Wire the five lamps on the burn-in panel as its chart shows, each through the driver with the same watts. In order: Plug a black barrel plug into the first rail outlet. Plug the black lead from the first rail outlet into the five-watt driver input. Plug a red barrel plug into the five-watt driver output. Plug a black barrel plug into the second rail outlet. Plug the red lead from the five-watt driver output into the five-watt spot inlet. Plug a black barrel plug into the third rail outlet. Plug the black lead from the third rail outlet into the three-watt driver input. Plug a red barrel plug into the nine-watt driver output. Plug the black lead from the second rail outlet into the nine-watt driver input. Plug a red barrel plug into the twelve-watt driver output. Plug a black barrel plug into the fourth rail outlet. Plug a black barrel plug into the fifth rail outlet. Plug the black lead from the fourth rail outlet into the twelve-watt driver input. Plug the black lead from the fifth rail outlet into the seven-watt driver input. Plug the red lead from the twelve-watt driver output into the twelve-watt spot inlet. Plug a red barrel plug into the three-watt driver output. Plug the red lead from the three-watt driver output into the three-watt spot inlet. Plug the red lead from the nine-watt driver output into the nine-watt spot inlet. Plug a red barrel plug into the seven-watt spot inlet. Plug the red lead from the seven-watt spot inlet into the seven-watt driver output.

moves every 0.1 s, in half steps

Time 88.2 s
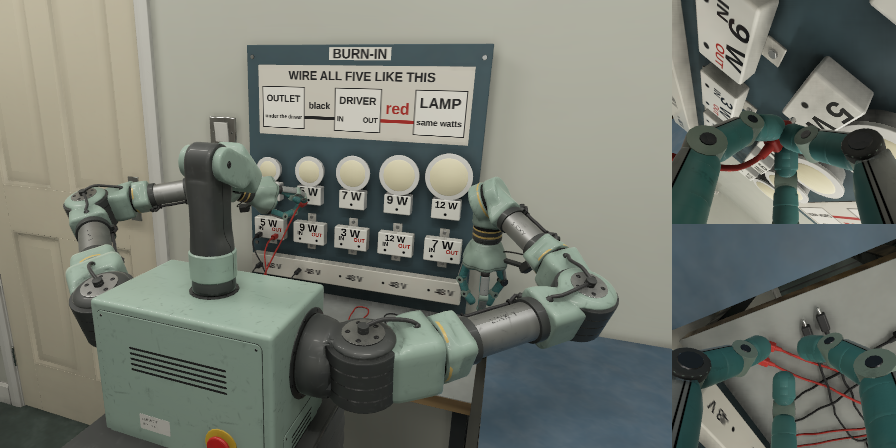C516 R579609491505599511405508471024t500480647i517510647m483510647e594577422 L476572558577530556457461581003t500505642i511498644m488495645e363567508

hold
Lt501500500i471501482
Lm526508483
Lm526507483
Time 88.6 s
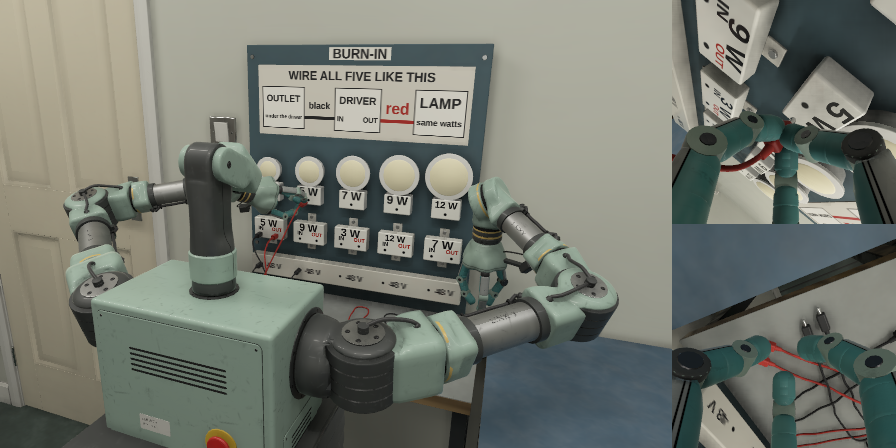C516 R579609491505599511405508471024t500480647i517510647m483510647e594577422 L476572558577530556457461581003t500505642i511498644m488495645e363567508

hold
hold
L503496508496494501500
L506494517492490503500
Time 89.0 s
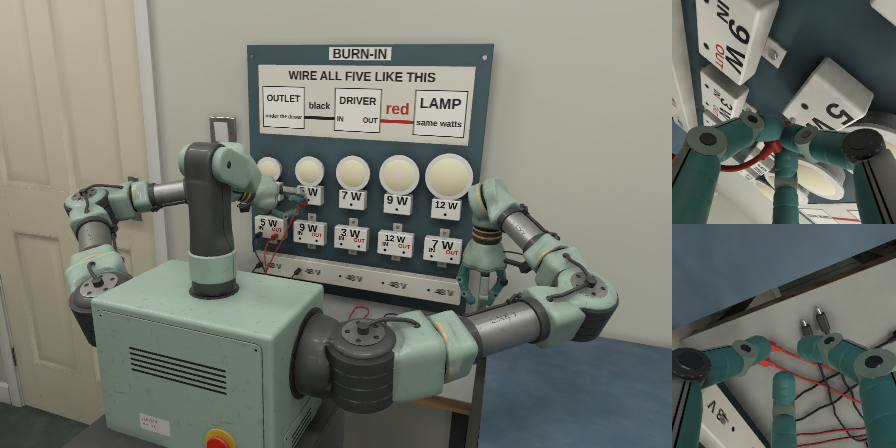C516 R579609491505599511405508471024t500480647i517510647m483510647e594577422 L476572558576531557456461581003t500505642i511498644m488495645e363567509

L508492521492490503500t500501500
L508494521
L506496517
L504496516
